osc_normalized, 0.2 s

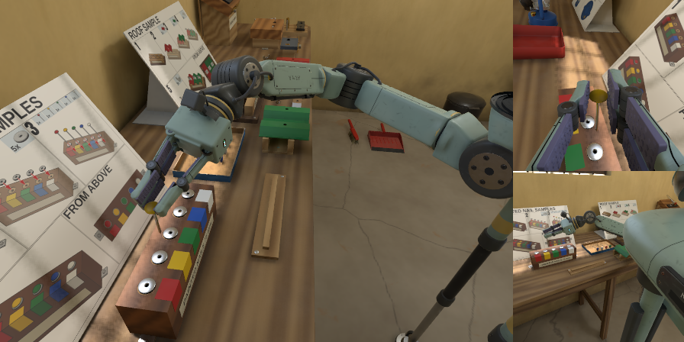R 696 385 182, 2 93 -36, 99 4 16, 19. Base. Camera 438 604 479, 34 -71 -62, -90 -44 1

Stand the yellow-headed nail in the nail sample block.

[-0.014, 0.070, -0.025, 0.131, 0.149, -0.197, 0.99, 0.000, 0.000, 0.000]
